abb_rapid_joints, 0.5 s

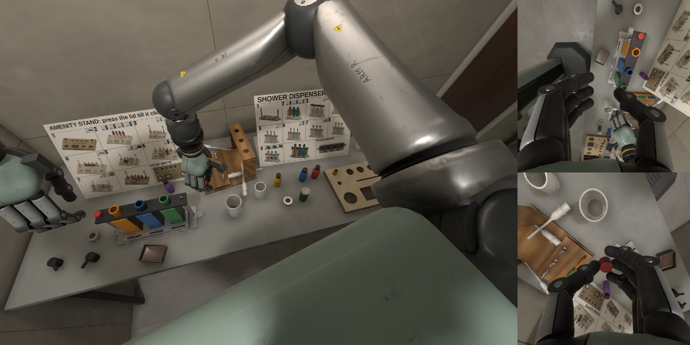R joints 106 9 -121 93 -61 16 40, 512 -27 185, -5 1 -100, -69 73 4, 14, tips 0 -14 143, 23 10 145, 0 18 147, -23 10 145. L joints 140 45 -124 124 -74 29 -22, 436 232 381, 0 0 -100, 99 -10 0, 30, tips 0 24 145, 23 -23 146, 0 -23 146, -23 -22 146. Torso joints 828. Base. Head -26 55. Camera 121 -30 743, 51 -25 -82, -43 -90 0
T_ROB_R: MoveAbsJ [105.6,9.3,-120.9,93.4,-60.6,16.2,40.0], vmax, fine, tool0;
T_ROB_R: g_MoveTo 14.5;
T_ROB_R: Set_thumb [0.0,-13.8,143.3];
T_ROB_R: Set_index [23.0,10.3,144.6];
T_ROB_R: Set_middle [0.0,18.4,147.1];
T_ROB_R: Set_ring [-23.0,9.8,144.7];
T_ROB_L: MoveAbsJ [139.6,44.6,-123.5,124.5,-74.3,29.4,-22.0], vmax, fine, tool0;
T_ROB_L: g_MoveTo 29.6;
T_ROB_L: Set_thumb [0.0,24.5,145.0];
T_ROB_L: Set_index [23.0,-22.8,146.4];
T_ROB_L: Set_middle [0.0,-22.8,146.4];
T_ROB_L: Set_ring [-23.0,-22.1,146.0];
Set_torso [827.6];
Set_base [0.0,0.0,0.0];
Set_head [-25.6,55.0];

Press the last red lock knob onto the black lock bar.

T_ROB_R: MoveAbsJ [107.4,-4.8,-124.0,81.7,-56.3,25.9,12.1], vmax, fine, tool0;
T_ROB_R: g_MoveTo 0.3;
T_ROB_R: Set_thumb [0.0,-7.8,142.3];
T_ROB_R: Set_index [23.0,9.3,144.6];
T_ROB_R: Set_middle [0.0,5.4,142.1];
T_ROB_R: Set_ring [-23.0,10.4,144.8];
T_ROB_L: MoveAbsJ [139.6,44.5,-123.4,124.4,-74.2,29.5,-21.9], vmax, fine, tool0;
T_ROB_L: g_MoveTo 29.7;
T_ROB_L: Set_thumb [0.0,24.4,145.1];
T_ROB_L: Set_index [23.0,-22.9,146.3];
T_ROB_L: Set_middle [0.0,-23.2,146.3];
T_ROB_L: Set_ring [-23.0,-22.2,146.0];
Set_base [0.1,0.0,0.0];
